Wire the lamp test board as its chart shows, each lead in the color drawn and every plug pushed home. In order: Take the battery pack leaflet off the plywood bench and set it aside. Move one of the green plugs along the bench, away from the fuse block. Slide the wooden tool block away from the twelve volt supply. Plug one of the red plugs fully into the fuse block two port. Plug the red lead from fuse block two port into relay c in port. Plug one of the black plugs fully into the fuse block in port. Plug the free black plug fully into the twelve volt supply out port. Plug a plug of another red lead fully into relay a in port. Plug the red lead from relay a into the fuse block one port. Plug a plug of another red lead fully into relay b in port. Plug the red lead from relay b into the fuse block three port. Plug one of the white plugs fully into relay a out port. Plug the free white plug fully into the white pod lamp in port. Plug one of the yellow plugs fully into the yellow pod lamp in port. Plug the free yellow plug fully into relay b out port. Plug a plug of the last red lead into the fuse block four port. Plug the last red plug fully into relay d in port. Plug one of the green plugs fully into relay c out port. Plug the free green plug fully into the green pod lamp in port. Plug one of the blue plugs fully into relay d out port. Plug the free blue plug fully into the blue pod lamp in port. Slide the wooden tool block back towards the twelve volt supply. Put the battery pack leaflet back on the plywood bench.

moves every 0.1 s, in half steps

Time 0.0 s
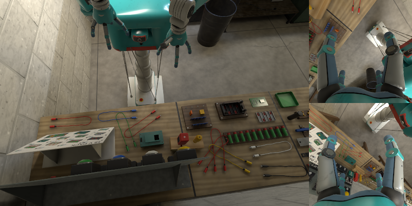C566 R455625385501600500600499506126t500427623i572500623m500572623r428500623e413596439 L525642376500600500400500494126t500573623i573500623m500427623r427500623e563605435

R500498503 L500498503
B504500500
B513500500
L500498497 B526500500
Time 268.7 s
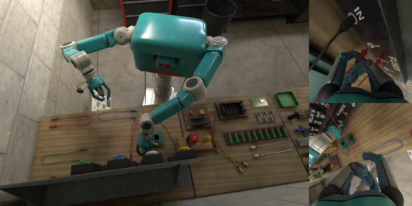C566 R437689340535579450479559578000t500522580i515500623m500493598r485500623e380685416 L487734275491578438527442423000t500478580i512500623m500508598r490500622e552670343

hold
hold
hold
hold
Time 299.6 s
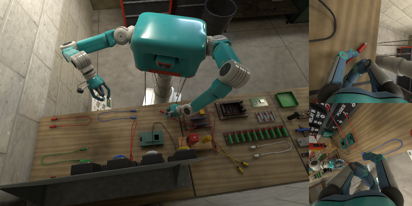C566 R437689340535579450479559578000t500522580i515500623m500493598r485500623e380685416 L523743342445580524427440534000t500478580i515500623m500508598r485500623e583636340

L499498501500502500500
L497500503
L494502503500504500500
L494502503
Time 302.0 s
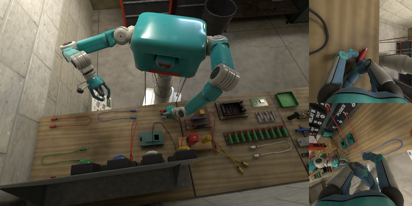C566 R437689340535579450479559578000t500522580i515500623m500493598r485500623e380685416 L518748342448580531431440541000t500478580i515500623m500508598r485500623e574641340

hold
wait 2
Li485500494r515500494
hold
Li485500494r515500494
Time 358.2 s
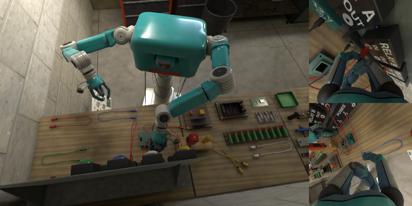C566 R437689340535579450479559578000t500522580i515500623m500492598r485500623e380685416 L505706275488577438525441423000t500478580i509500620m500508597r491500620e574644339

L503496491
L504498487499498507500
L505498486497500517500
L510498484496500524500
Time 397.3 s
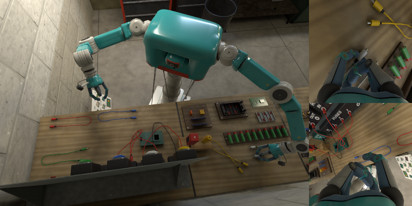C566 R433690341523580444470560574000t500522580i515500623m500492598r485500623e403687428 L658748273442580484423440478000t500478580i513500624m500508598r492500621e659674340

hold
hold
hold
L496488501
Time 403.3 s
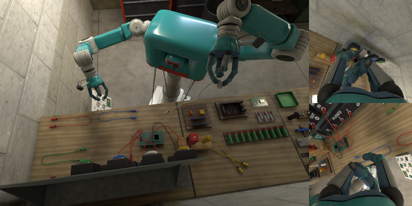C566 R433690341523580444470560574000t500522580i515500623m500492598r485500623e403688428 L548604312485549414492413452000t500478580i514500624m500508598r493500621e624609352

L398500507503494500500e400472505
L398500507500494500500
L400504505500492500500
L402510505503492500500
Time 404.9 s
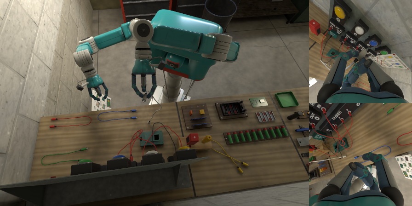C566 R433690341523580444470560574000t500522580i515500623m500493598r485500623e403687428 L492632315502562422501422438000t500478580i514500624m500508598r493500621e562617359

L494532503506498500500
L497528503504498501500
L497522503504498501500
L499512501
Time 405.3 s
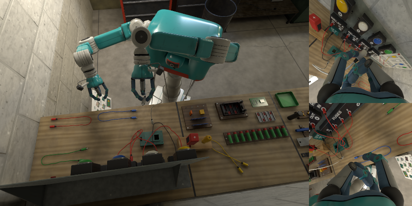C566 R433690341523580444470560574000t500522580i515500623m500492598r485500623e403687428 L491638315502565424502424435000t500478580i514500624m500508598r493500621e561620357

L499506501
hold
hold
hold
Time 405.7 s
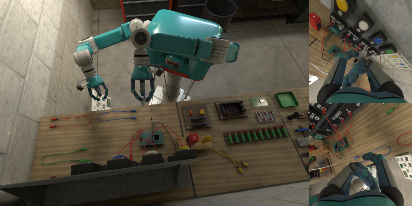C566 R433690341523580444470560574000t500522580i515500623m500493598r485500623e403687428 L491639315502565424503424435000t500478580i514500624m500508598r493500621e560620357

hold
hold
hold
hold
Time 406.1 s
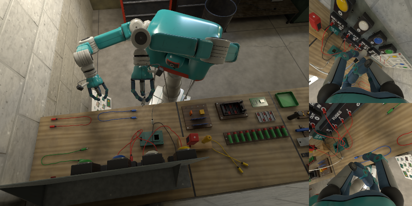C566 R433690341523580444470560574000t500522580i515500623m500493598r485500623e403687428 L491639315502565424502424435000t500478580i514500624m500508598r493500621e560620357

L500498503
hold
L501498504
L501498504
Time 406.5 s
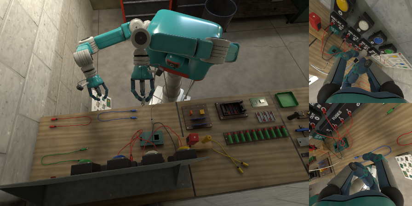C566 R433690341523580444470560574000t500522580i515500623m500493598r485500623e403687428 L491639315502565424502424435000t500478580i514500624m500508598r493500621e560620357

hold
hold
hold
hold
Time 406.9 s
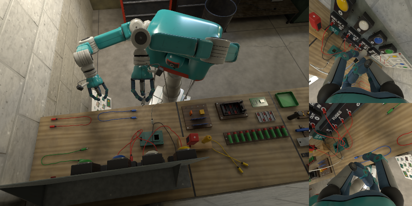C566 R433690341523580444470560574000t500522580i515500623m500493598r485500623e403687428 L491639315502565424503424435000t500478580i514500624m500508598r493500621e561620357

hold
hold
hold
L500482508501498499500
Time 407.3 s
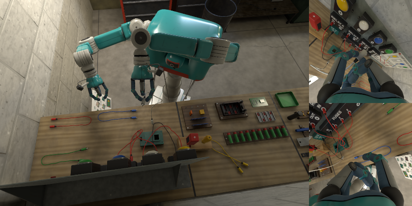C566 R433690341523580444470560574000t500522580i515500623m500492598r485500623e403687428 L491639315502565424502424435000t500478580i514500624m500508598r493500621e561620357

L503468514
L506472517503498500500
L514490514
L520516505503500500500
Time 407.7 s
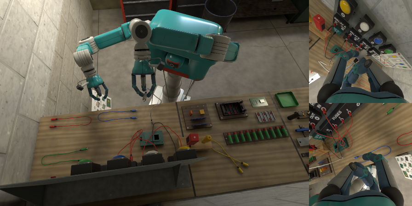C566 R433690341523580444470560574000t500522580i515500623m500493598r485500623e403687428 L493635318503566425503425434000t500478580i514500624m500508598r493500621e560618359

L523536500506500500500
L528550497507498501500
L535554498507498501500
L541554498508498500500
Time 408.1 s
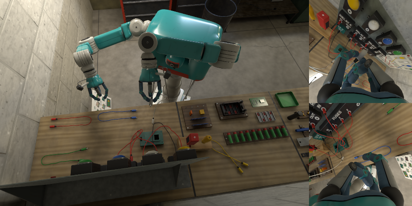C566 R433690341523580444470560574000t500522580i515500623m500493598r485500623e403687428 L499647317504570429504429430000t500478580i514500624m500508598r493500621e568619351

L542552499508498500500
L541552501508496500500
L538548501506496500500
L530536501506498500500
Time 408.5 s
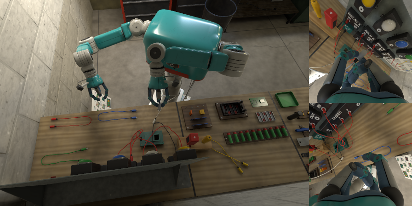C566 R433690341523580444470560574000t500522580i515500623m500493598r485500623e403687428 L508658317505573432505432427000t500478580i514500624m500508598r493500621e576622344

L521524501
L511510503
L506502503
L501500501
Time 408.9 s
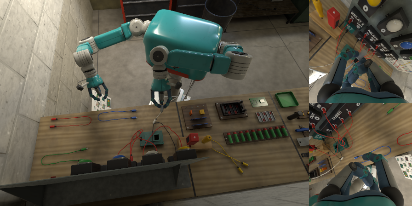C566 R433690341523580444470560574000t500522580i515500623m500493598r485500623e403687428 L510660317505574433505433426000t500478580i514500624m500508598r493500621e579623342

hold
hold
hold
hold
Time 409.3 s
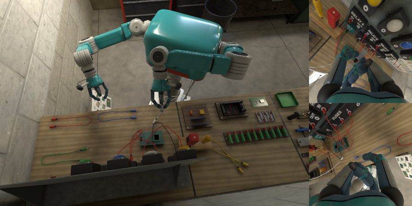C566 R433690341523580444470560574000t500522580i515500623m500492598r485500623e403687428 L510661317505574433505433426000t500478580i514500624m500508598r493500621e578623342

hold
hold
hold
hold
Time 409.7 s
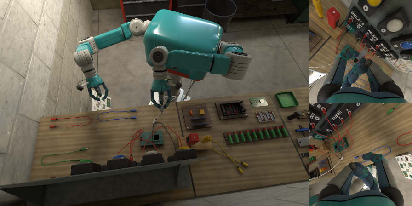C566 R433690341523580444470560574000t500522580i515500623m500493598r485500623e403687428 L510661317505574433505433426000t500478580i514500624m500508598r493500621e578623342

L492476503
L482454504497500500500
L470436505494498500500
L466426503492498500500
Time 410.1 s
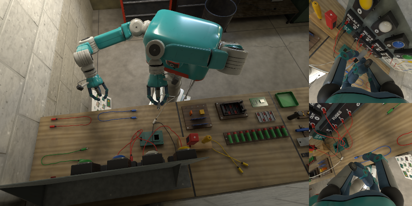C566 R433690341523580444470560574000t500522580i515500623m500493598r485500623e403687428 L505651317506573432506431427000t500478580i514500624m500508598r493500621e575621345

L465420502492500500500
L466420503492500500500
L470422502493500499500
L476426502494500500500
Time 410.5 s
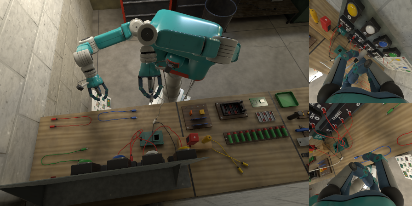C566 R433690341523580444470560574000t500522580i515500623m500493598r485500623e403687428 L499637317506570428506428431000t500478580i514500624m500508598r493500621e565617355

L484438502
L493456499
L500474494
L507490493
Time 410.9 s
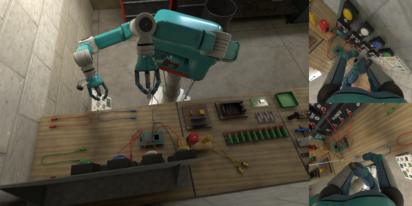C566 R433690341523580444470560574000t500522580i515500623m500493598r485500623e403687428 L496627316506569428506428431000t500478580i514500624m500508598r493500621e560617361

L515516493
L523540491
L530552490503500500500
L532556490
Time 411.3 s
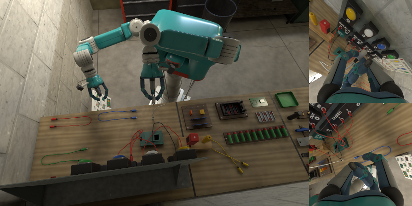C566 R433690341523580444470560574000t500522580i515500623m500492598r485500623e403687428 L502636314506569428506428431000t500478580i514500624m500508598r493500621e567617354

L535556490506500500500
L535554490507500501500
L537552488507500501500e543508467
L537552488506500500500
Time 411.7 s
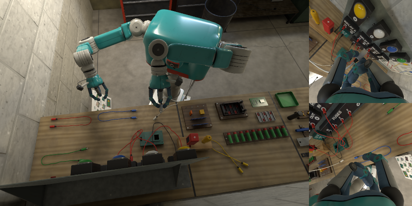C566 R433690341523580444470560574000t500522580i515500623m500493598r485500623e403687428 L509648311506572431506431428000t500478580i514500624m500508598r493500621e577619346

L535552490506500500500
L534550491
L527538493503500500500
L518522496503500500500
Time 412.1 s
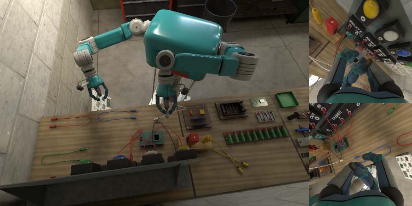C566 R433690341523580444470560574000t500522580i515500623m500493598r485500623e403687428 L515658309505574433506433426000t500478580i514500624m500508598r493500621e584622340

L508510500503500500500
L504502501
L501498501
hold
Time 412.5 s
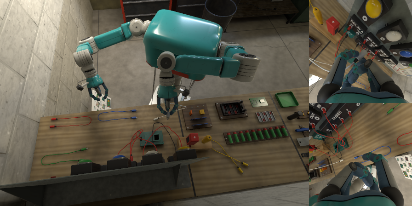C566 R433690341523580444470560574000t500522580i515500623m500493598r485500623e403687428 L516659308505575434506433426000t500478580i514500624m500508598r493500621e585622339

hold
hold
hold
hold
hold
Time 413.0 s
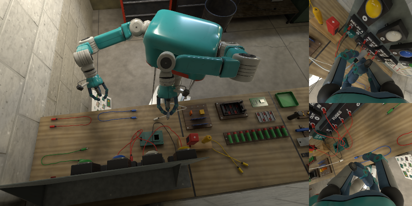C566 R433690341523580444470560574000t500522580i515500623m500493598r485500623e403687428 L516659308505575434506433426000t500478580i514500624m500508598r493500621e585622339

L501496501
hold
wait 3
L499518496500498500500
L494540492501494499500
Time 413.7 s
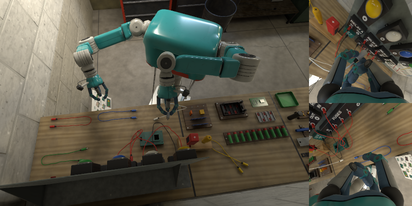C566 R433690341523580444470560574000t500522580i515500623m500493598r485500623e403687428 L516659308505575434506433426000t500478580i514500624m500508598r493500621e585623339

L493560487504492499500
L491572483506490497500
L493576482504490496500
L496574479503490497500
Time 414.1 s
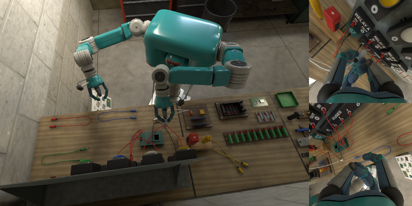C566 R433690341523580444470560574000t500522580i515500623m500493598r485500623e403687428 L514676304512576437510436424000t500478580i514500624m500508598r493500621e580630336

L501574473504490499500
L507572470504490499500
L515568464503490497500
L521564462503492497500
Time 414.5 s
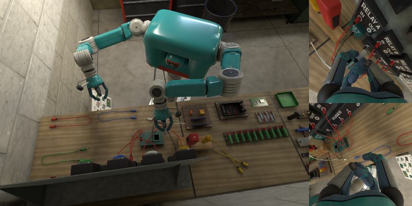C566 R433690341523580444470560574000t500522580i515500623m500493598r485500623e403687428 L516692297518578440515437423000t500478580i514500624m500508598r493500621e577639332

L526562459504492499500
L529556456503492500500
L525542452
L516524452500498500500
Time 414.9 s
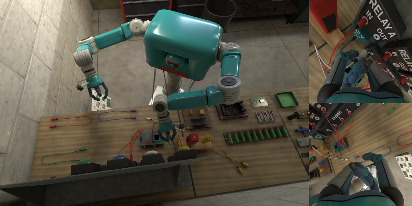C566 R433690341523580444470560574000t500522580i515500623m500493598r485500623e403687428 L520703289522579443518439423000t500478580i514500624m500508598r493500621e579647328

L511510460
L507500473
L503496486500500500500
L501496496
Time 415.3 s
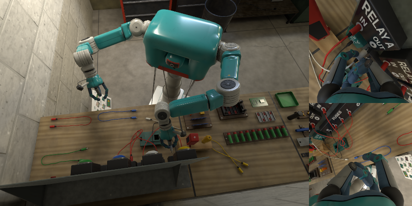C566 R433690341523580444470560574000t500522580i515500623m500492598r485500623e403687428 L522706281522579443519439423000t500478580i514500624m500508598r493500621e580649327

hold
L501496501
hold
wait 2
L500496497
